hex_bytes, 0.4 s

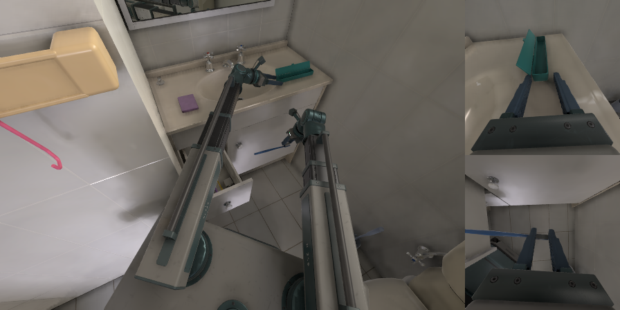R 260 675 557, -10 94 34, 95 -1 30, 25. L 228 537 848, 86 36 37, 40 -1 -92, 46. Camera 1344, 0 81 58, 100 0 0

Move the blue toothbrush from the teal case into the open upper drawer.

800800800800800800FEF7E58BC64B7FF89A7FE6B6
